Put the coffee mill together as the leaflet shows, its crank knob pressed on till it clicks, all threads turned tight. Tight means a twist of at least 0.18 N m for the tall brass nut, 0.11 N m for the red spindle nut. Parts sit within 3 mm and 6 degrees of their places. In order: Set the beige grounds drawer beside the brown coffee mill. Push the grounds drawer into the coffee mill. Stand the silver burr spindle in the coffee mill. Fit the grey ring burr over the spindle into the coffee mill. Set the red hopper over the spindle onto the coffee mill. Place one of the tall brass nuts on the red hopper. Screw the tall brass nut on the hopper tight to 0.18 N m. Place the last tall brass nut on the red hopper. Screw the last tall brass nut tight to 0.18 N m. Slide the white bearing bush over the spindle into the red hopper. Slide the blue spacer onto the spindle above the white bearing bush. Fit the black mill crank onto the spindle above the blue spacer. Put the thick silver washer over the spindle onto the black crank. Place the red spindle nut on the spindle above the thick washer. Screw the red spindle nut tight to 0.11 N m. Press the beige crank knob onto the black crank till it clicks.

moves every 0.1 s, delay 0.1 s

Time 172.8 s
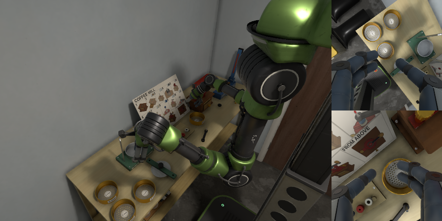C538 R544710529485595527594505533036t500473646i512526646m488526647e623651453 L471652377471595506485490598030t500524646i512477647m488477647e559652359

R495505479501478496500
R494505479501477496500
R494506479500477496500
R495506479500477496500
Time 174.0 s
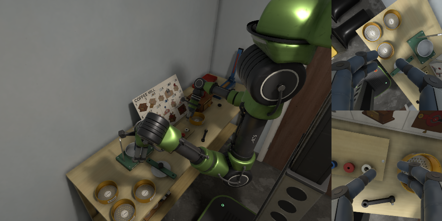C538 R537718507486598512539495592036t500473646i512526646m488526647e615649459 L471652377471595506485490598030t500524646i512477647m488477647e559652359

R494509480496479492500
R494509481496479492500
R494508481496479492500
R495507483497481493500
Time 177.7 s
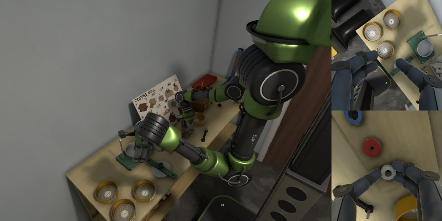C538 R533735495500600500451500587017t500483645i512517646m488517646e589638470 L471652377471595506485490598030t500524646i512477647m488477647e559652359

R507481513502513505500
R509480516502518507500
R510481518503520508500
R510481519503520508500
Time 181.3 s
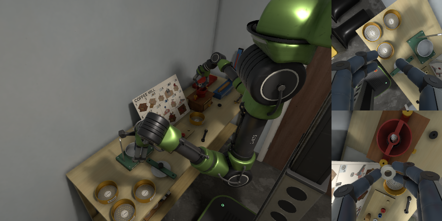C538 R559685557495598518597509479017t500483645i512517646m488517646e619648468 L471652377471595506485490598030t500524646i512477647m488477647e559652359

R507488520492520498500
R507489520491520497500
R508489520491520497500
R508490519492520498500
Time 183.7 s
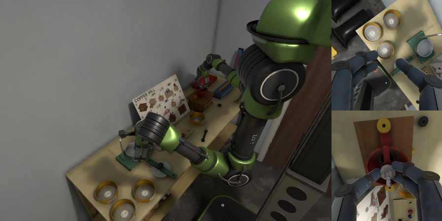C538 R564698571503600500576498435017t500483645i512517646m488516646e613642482 L471652377471595506485490598030t500524646i512477647m488477647e559652359

R501500499
hold
hold
R501501499
R501503499
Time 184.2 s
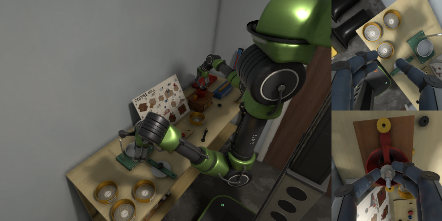C538 R564698571503600500576498435017t500483645i512517646m488516646e613642482 L471652377471595506485490598030t500524646i512477647m488477647e559652359

hold
hold
hold
Rt500505499i500496499m500496499
Rt500499500i500499500m500499500
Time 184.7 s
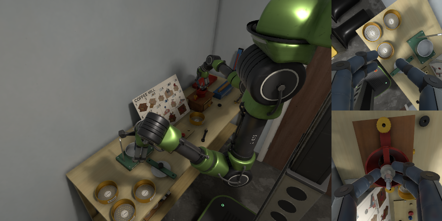C538 R564699571503600500576498435017t500483645i512517646m488516646e613642482 L471652377471595506485490598030t500524646i512477647m488477647e559652359

Rt500499500i500502500m500502500
Rt500497500i500503500m500503500
R500500500t500497500i500504500m500504500
Rt500494500i500506500m500506500
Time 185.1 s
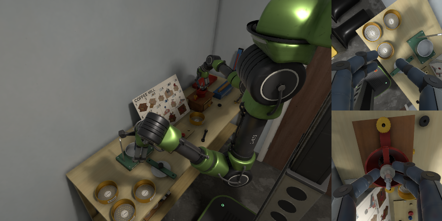C538 R564699571503600500576498435021t500480646i512518646m488518646e613642482 L471652377471595506485490598030t500524646i512477647m488477647e559652359

Rt500494500i500504500
Rt500497500i500503500
Rm500502500
hold
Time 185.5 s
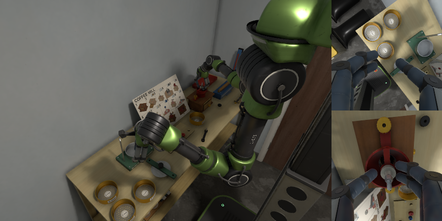C538 R564699571503600500576498435032t500474646i512524646m488524646e613642482 L471652377471595506485490598030t500524646i512477647m488477647e559652359

hold
R501499499
R501493499
R501482499
R497477491502499502500
R490480476506496505500
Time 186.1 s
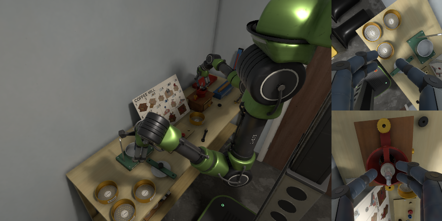C538 R564696571503600500576498435033t500475646i512524646m488524646e613642482 L471652377471595506485490598030t500524646i512477647m488477647e559652359

R484489459510492507500
R480497449514490509500
R478504444514489510500
R476508442513489510500
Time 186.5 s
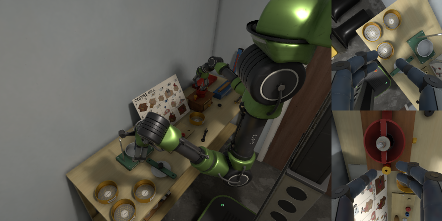C538 R558693558493599513581513443033t500475646i512524646m488524646e617648469 L471652377471595505485490598030t500524646i512477647m488477647e559652359

R475511442511488509500
R475513443509488508500
R475515444505488506500
R476517444502488504500
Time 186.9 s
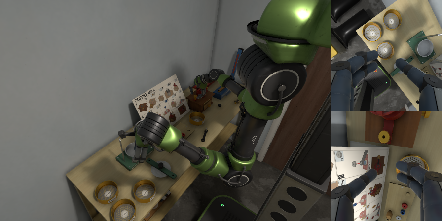C538 R548696538481595524586528458033t500475646i512524646m488524646e626652451 L471652377471595506485490598030t500524646i512477647m488477647e559652359

R476518444500488502500
R476518445499488501500
R475519446498488500500
R475521446497488498500
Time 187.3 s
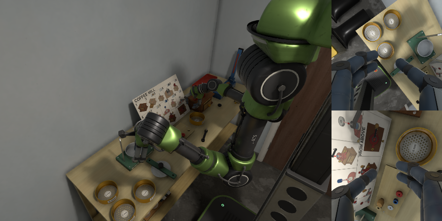C538 R539703519476595522591530471033t500475646i512524646m488524646e631652443 L471652377471595506485490598030t500524646i512477647m488477647e559652359

R475522446496488496500
R475523447495489493500
R475524447494489491500
R476526448493489489500
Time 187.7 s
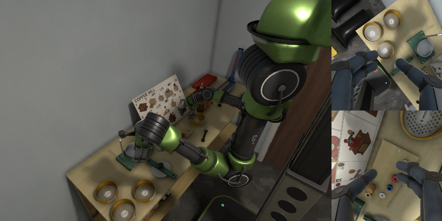C538 R530711500479597514596523483033t500475646i512524646m488524646e632652443 L471652377471595506485490598030t500524646i512477647m488477647e559652359

R477526450493489488500
R477525453493490487500
R480521459493491488500
R485516469495493491500
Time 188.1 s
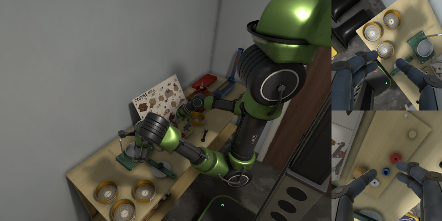C538 R521721482493600504600507495033t500475646i512524646m488524646e623652447 L471652377471595506485490598030t500524646i512477647m488477647e559652359

R491510480497496494500
hold
R500501496
hold
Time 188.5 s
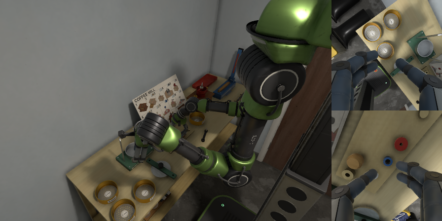C538 R518724475501600501600499499033t500475646i512524646m488524646e616651448 L470652377471595506485490598030t500524646i512477647m488477647e559652359

hold
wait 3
R501499501
hold
hold
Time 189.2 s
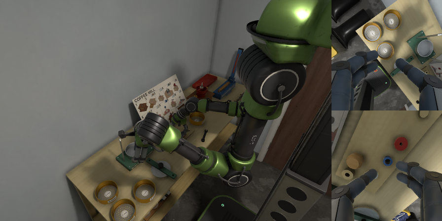C538 R518724476500600500600500499033t500475646i512524646m488524646e616651448 L471652377471595506485490598030t500524646i512477647m488477647e559652359

hold
R501506501499500501500
R501514502
R501521502
R501524501
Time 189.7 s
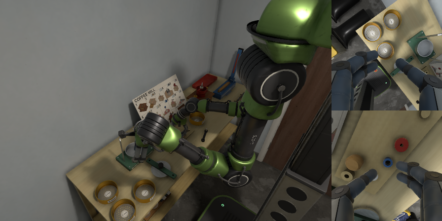C538 R518726476500600500600500499033t500475646i512524646m488524646e615651449 L471652377471595506485490598030t500524646i512477647m488477647e559652359

R501522500
R501517500
R501509500
R501504500
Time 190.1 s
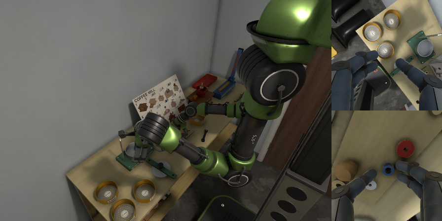C538 R518734476500600499600500499033t500475646i512524646m488524646e613650450 L471652377471595506485490598030t500524646i512477647m488477647e559652359

hold
hold
hold
Rt500509500i500493500m500492500
Rt500512500i500489501m500488500
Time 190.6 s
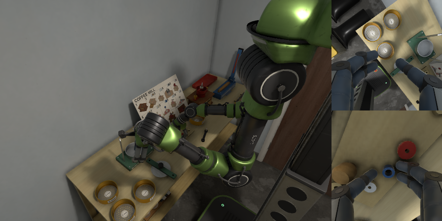C538 R518735476500600500600500499032t500475646i512524646m488524646e612650450 L471652377471595506485490598030t500524646i512477647m488477647e559652359

Rt500508500i500489500m500489500
Rt500504498i500497499m500497499
Rt500508497i500496498m500496498
Rt500512495i500494497m500493497
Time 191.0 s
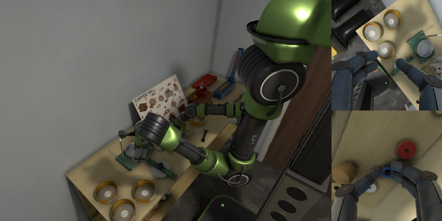C538 R518735476500600500600500499015t500484645i512515646m488516647e612650450 L471652377471595506485490598030t500524646i512477647m488477647e559652359

R503495502500499501500
R505486508501499503500t500509497i500493498m500491497
R510477518503500505500t500508497
R517469530506500509500i500494498
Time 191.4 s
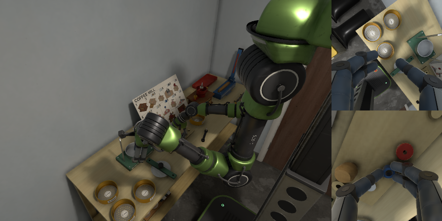C538 R519733478498600500600502500012t500486644i512514646m488516646e614650449 L470652377471596506485490598030t500524646i512477647m488477647e559652359

R522466539507500511500
R524464545508500512500
R524464547508501511500
R525465547508501510500
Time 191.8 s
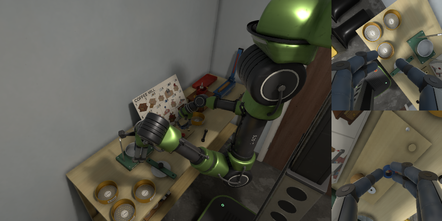C538 R526721492485598508599515501012t500486644i512514646m488516646e625652447 L471652377471595506485489598030t500524646i512477647m488477647e559652359

R525466547508500508500
R525467548507500506500
R525468549506501503500
R525469550505501501500
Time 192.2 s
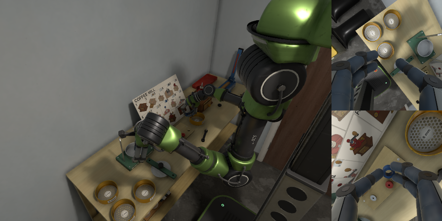C538 R534709509475595517597525502012t500486644i512514646m488516646e630652444 L471652377471595506485490598030t500524646i512477647m488477647e559652359

R524469550505501499500
R524470550505501498500
R525471550504501496500
R525472551502501495500
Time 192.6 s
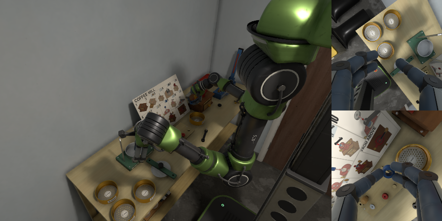C538 R542698527476594523597524502012t500486644i512515646m488516646e628652447 L471652377471595506485490598030t500524646i512477647m488477647e559652359

R525473552499501494500
R525474553497501492500
R525476554494501491500
R525477554490500489500
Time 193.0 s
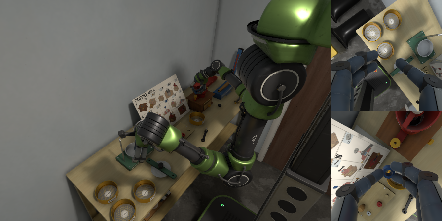C538 R551689545484596521599516501012t500486644i512515646m488516646e623651458 L471652377471595506485490598030t500524646i512477647m488477647e559652359

R525478553488500488500
R524479552487500487500
R521483544488500489500
R516486534491500491500
